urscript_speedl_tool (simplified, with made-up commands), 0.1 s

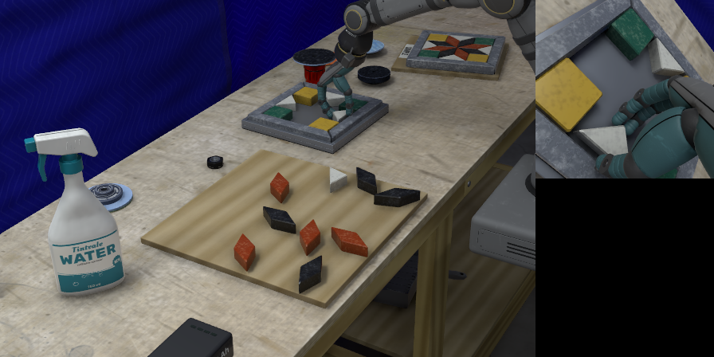R 119 767 1643, 23 96 -16, -78 28 56, 31, tips 13 18 105, 20 61 106, 5 61 105. Base. Camera 802, -2 49 87, 100 4 0

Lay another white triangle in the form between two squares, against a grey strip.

speedl(in_tool([0.004, -0.028, 0.016, 0.00, 0.00, 0.00]), a=5)
rq_move(158)
set_thumb([0.000, 0.000, 0.000])
set_index([0.000, 0.000, 0.000])
set_middle([0.000, 0.000, 0.000])
set_base([0.000, 0.000, 0.00])
